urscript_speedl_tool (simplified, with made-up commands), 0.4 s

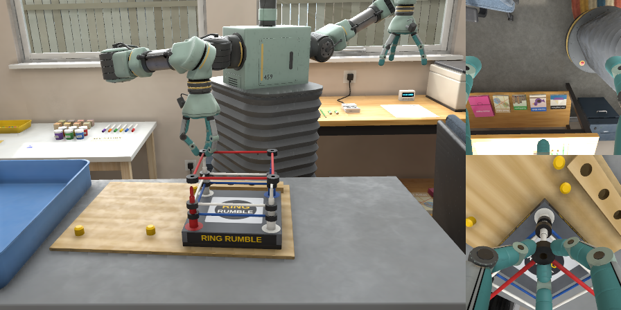R -84 355 1020, 2 100 -6, 99 -1 17, 20, tips 0 -18 146, 15 9 146, -15 10 146. L 576 200 1487, -1 100 0, -89 -1 -47, 142, tips 0 82 147, 71 -41 147, -71 -41 147. Base. Camera 528, -1 34 94, 100 2 0

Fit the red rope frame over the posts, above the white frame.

right: speedl(in_tool([0.001, 0.000, 0.012, -0.02, -0.02, 0.04]), a=5)
right: rq_move(246)
right: set_thumb([0.000, 0.000, 0.000])
right: set_index([0.000, 0.000, 0.000])
right: set_middle([0.000, 0.000, 0.000])
left: speedl(in_tool([0.000, 0.000, 0.000, 0.00, 0.00, 0.00]), a=5)
left: rq_move(0)
left: set_thumb([0.000, 0.000, 0.000])
left: set_index([0.000, 0.000, 0.000])
left: set_middle([0.000, 0.000, 0.000])
set_base([0.000, 0.000, 0.000])
